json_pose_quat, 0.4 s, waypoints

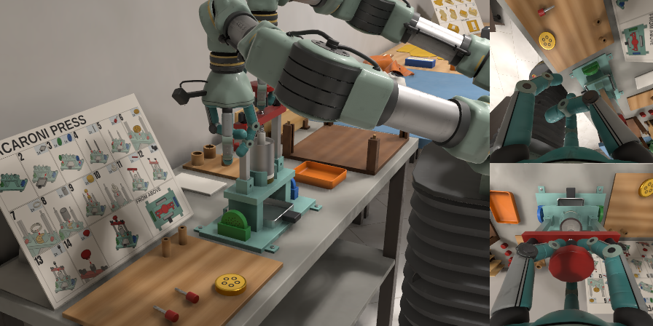R 548 44 274, 0 1 -100, 60 80 1, 20, tips 0 -18 145, 16 9 145, -15 10 146. L 531 247 234, 0 0 -100, 99 -12 0, 35, tips 0 -29 102, 21 -12 147, -21 -12 146. Base. Camera 102 1189 620, 36 -86 -37, -92 -39 0
{"right": {"position": [0.548, 0.044, 0.274], "rotation": [0.001, 0.316, 0.949, 0.004], "gripper": 0.020, "thumb": [0.000, -0.018, 0.145], "index": [0.016, 0.009, 0.145], "middle": [-0.015, 0.010, 0.146]}, "left": {"position": [0.531, 0.247, 0.234], "rotation": [0.000, -0.748, -0.664, 0.000], "gripper": 0.035, "thumb": [0.000, -0.029, 0.102], "index": [0.021, -0.012, 0.147], "middle": [-0.021, -0.012, 0.146]}, "base": [0.000, 0.000, 0.000]}

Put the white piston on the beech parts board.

{"right": {"position": [0.549, 0.044, 0.302], "gripper": 0.036, "thumb": [0.000, 0.018, 0.119], "index": [-0.025, -0.016, 0.103], "middle": [0.026, -0.015, 0.103]}, "left": {"gripper": 0.036}}
